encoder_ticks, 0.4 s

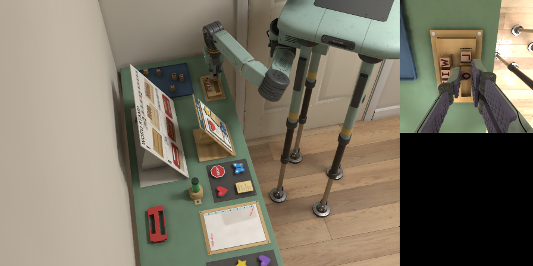R joints -107 105 70 136 65 93 22, 476 176 868, 0 0 -100, -81 -58 0, 15. Torso joints 558. Base. Camera -167 1501 2316, 30 -54 -79, -90 -43 -5
829,3243,2840,3594,2787,3106,2300,15,558,0,0,2048

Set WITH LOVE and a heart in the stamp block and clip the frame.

829,3236,2857,3603,2805,3096,2297,9,558,0,0,2048
